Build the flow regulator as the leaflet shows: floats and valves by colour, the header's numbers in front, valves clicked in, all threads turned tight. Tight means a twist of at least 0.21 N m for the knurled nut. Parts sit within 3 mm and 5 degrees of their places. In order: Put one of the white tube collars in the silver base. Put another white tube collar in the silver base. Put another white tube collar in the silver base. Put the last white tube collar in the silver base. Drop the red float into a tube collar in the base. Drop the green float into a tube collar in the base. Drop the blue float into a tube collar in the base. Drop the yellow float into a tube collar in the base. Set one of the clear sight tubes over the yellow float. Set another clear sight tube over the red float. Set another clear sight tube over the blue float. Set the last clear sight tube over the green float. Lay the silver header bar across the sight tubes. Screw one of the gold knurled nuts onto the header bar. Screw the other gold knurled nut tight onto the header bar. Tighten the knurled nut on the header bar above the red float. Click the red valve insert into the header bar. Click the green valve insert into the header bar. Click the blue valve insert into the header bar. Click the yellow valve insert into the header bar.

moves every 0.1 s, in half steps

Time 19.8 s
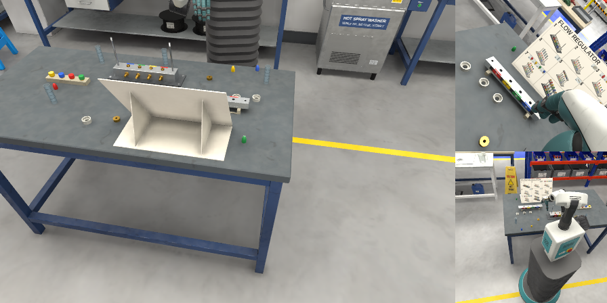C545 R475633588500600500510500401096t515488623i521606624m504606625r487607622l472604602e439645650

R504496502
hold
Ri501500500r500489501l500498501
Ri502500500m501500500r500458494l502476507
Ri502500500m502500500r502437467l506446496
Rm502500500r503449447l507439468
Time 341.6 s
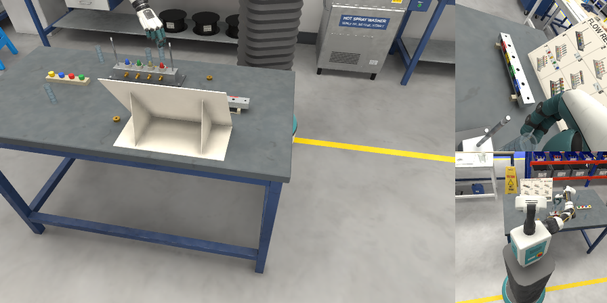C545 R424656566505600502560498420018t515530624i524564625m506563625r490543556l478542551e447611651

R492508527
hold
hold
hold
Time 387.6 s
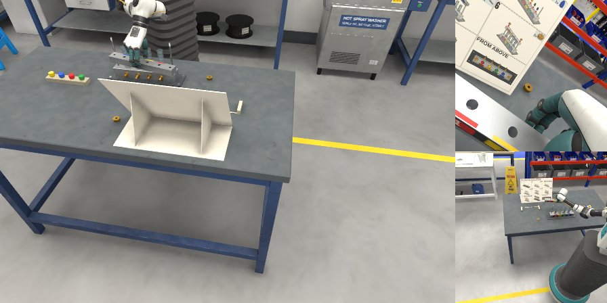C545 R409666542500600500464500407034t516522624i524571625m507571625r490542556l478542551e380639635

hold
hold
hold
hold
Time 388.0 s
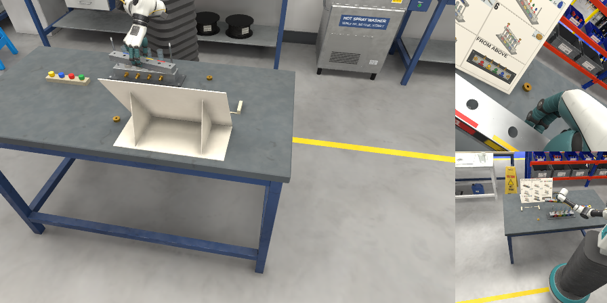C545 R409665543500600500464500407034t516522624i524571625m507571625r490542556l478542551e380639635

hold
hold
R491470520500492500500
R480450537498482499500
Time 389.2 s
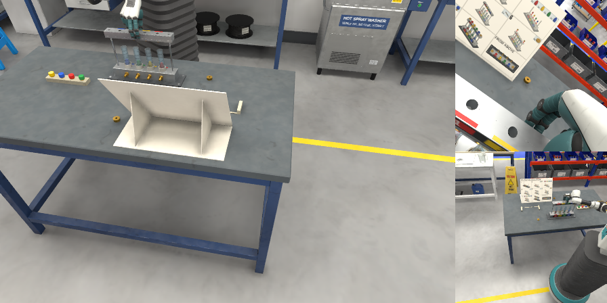C545 R403650573500600498485498401034t516522624i524571625m507571625r490542556l478542551e339627637

hold
hold
hold
hold
hold
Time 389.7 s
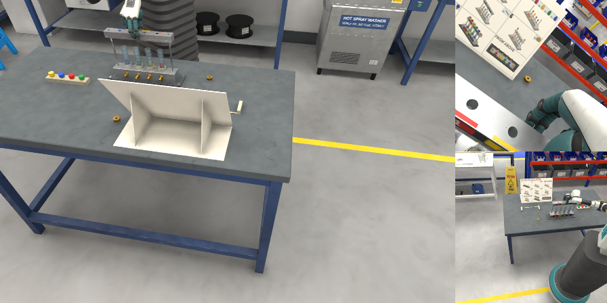C545 R403650573500600499485499401034t516522624i524571625m507571625r490542556l478542551e338626637

R507492504
hold
hold
hold
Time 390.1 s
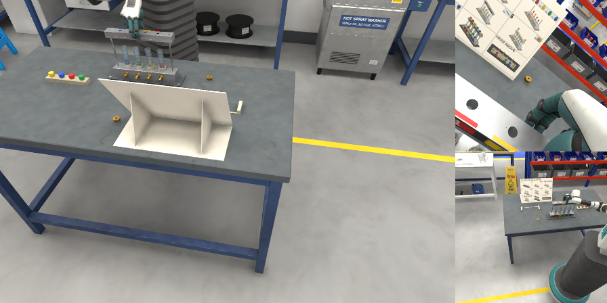C545 R403650573500600499485499401034t516522624i524571625m507571625r490542556l478542551e340627637

R501496503499502502500
R501500503501502503500
R503502504
R502500501
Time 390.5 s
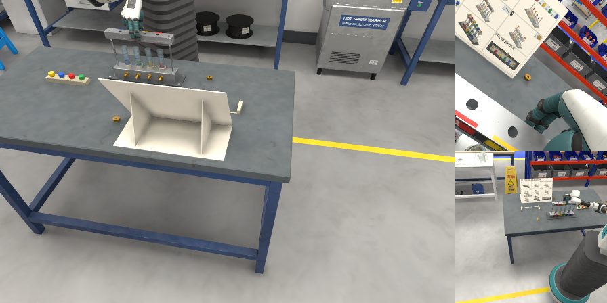C545 R403651573499600499484499401034t516522624i524571625m507571625r490542556l478542551e342630638

R503502504497500501500
R502500505496500500500
R503498506496500500500
hold
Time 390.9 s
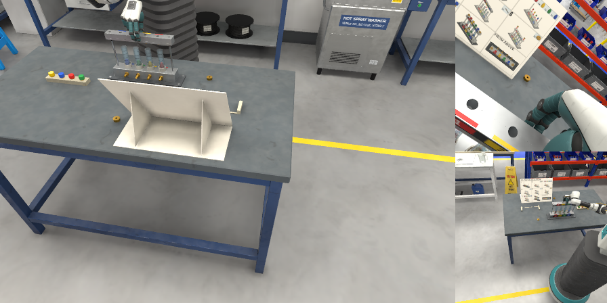C545 R403652573499600497484497401034t516522624i524571625m507571626r490542556l478542551e342631640

hold
hold
R504496505497500501500
R503500506496500500500
R503502506
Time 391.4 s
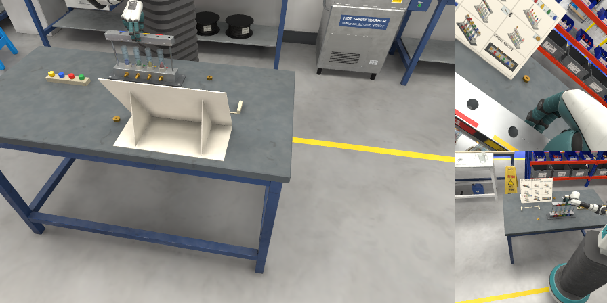C545 R403653573499600495484495401034t515522624i524571625m507571626r490542556l478542551e342633641

R504502505
R504504505
R504504505
R503504504
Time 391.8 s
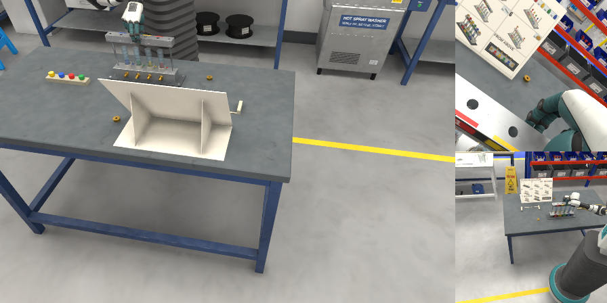C545 R403655573499600495484495401034t515522624i524572625m507571626r490542556l478542551e343635642

R504504505
hold
hold
Rt503527492i498485496r500501500
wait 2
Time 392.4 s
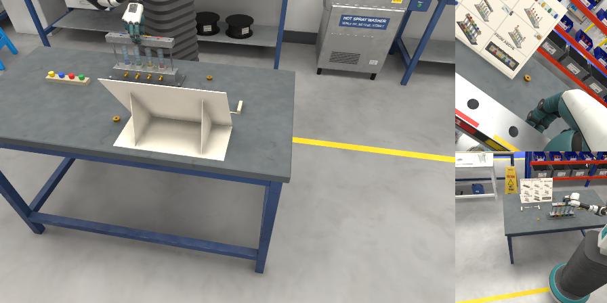C545 R403655573499600495484494401034t515523624i523572625m507572626r490543556l478542551e343635642

R503494506
R503490506
R503488506
hold
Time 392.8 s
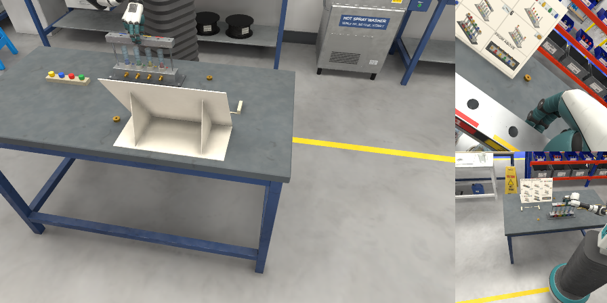C545 R403655573499600495484495401034t515523624i523572625m507572626r490543556l478542551e343635642

R503490506
R503494506
R503496506
R503498506
R503500506
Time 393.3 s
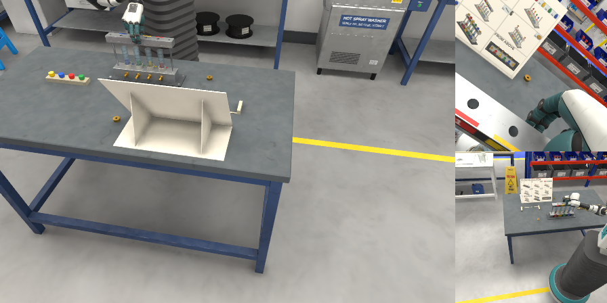C545 R403655573499600495484495401034t515523624i523572625m507572626r490543556l478542551e343635642

hold
hold
R502496501507500499500
R501494498514500499500
